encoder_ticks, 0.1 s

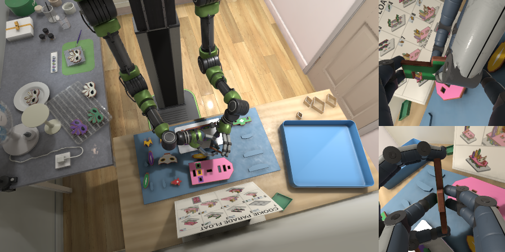R joints -18 19 74 80 -74 36, 630 146 145, 54 73 -43, 68 -67 -28, 8, tips 0 -13 145, 12 11 147, -12 11 146. L joints 7 7 102 34 -98 -7, 631 158 140, 78 -43 -45, -59 -30 -75, 108, tips 0 62 146, 12 -62 147, -12 -62 147. Torso joints 703. Base. Camera 904 -37 1172, -38 8 -92, 23 97 -1
1841,2263,2892,2960,1204,2453,8,0,-13,145,12,11,147,-12,11,146,2133,2129,3210,2431,938,1968,108,0,62,146,12,-62,147,-12,-62,147,703,0,0,2048

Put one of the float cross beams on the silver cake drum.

1841,2263,2892,2960,1204,2453,0,0,-8,143,12,7,145,-12,7,144,2133,2129,3210,2431,938,1968,93,0,57,146,12,-60,147,-12,-57,148,703,0,0,2048
